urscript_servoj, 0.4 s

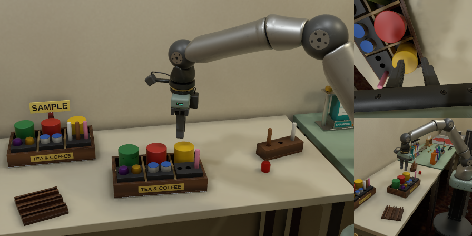R joints 55 34 14 79 -8 68 -21, 451 -422 944, 1 0 -100, -33 -94 0, 30. Torso joints 420. Camera 745 754 1573, -21 -87 -44, -97 23 2
servoj([0.9568, 0.5897, 0.2436, 1.3777, -0.1432, 1.1853, -0.3608])
rq_move(185)
set_torso([0.420])

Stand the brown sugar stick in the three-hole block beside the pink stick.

servoj([1.1152, 0.4262, 0.2195, 1.6271, -0.0999, 1.0985, -0.5301])
